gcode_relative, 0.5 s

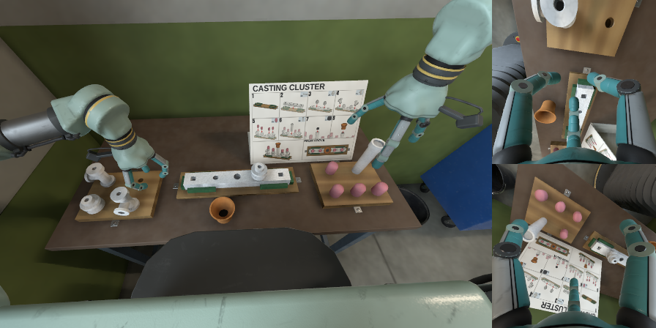R 400 -339 293, 0 0 -100, 0 100 0, 142, tips 0 -82 147, 71 41 147, -71 41 147. L 420 268 144, 0 0 -100, 78 62 0, 47, tips 0 32 146, 28 -16 146, -27 -16 146. Base. Head -3 53. Camera 100 -3 612, 60 -3 -80, -5 -100 0

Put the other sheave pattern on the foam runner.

T1 G91 G1 X-0.1 Y0.3 Z0.1
T2 G91 G1 X-17.6 Y114.2 Z-0.2 A0.0 B0.0 C5.5 S47.5
